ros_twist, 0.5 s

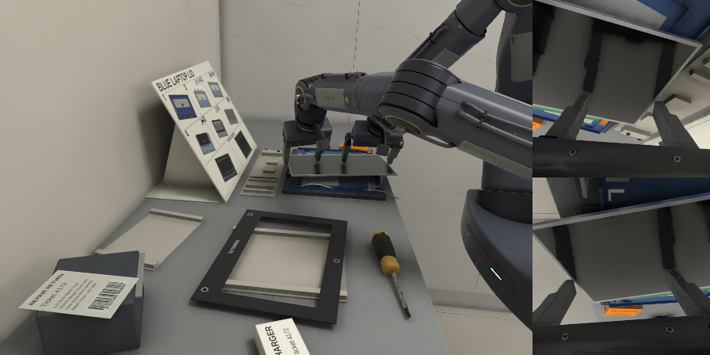R 353 -337 50, 7 -56 -83, 100 7 3, 109. L 524 -318 50, 10 -51 -85, 96 29 -6, 76. Base. Camera 528 688 396, 8 -92 -37, -100 -9 1

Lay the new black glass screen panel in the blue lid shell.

right_twist: {linear: {x: -0.001, y: 0.001, z: -0.020}, angular: {x: 0.00, y: 0.00, z: 0.00}}
right_gripper: {position: 0.108}
left_twist: {linear: {x: 0.001, y: 0.000, z: -0.018}, angular: {x: 0.00, y: 0.00, z: 0.00}}
left_gripper: {position: 0.075}
cmd_vel: {linear: {x: 0.000, y: 0.000}, angular: {z: 0.000}}
